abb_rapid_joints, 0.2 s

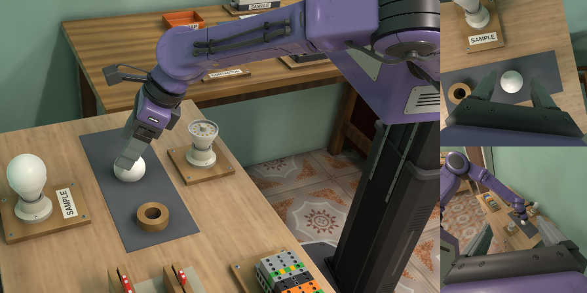R joints 117 62 119 123 97 75 -19, 365 -68 431, 43 76 -48, 90 -36 24, 94. L joints 128 25 39 95 93 47 35, 620 140 63, 44 -9 -90, -19 -98 0, 70. Torso joints 782. Camera 682 852 626, -25 -75 -61, -97 25 9
T_ROB_R: MoveAbsJ [117.4,61.7,119.0,123.2,97.0,75.3,-19.5], vmax, fine, tool0;
T_ROB_R: g_MoveTo 94.0;
T_ROB_L: MoveAbsJ [128.3,24.6,39.2,94.6,93.1,46.7,35.0], vmax, fine, tool0;
T_ROB_L: g_MoveTo 70.1;
Set_torso [781.7];

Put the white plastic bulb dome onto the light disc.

T_ROB_L: MoveAbsJ [125.4,23.7,38.0,94.5,90.4,43.4,39.1], vmax, fine, tool0;
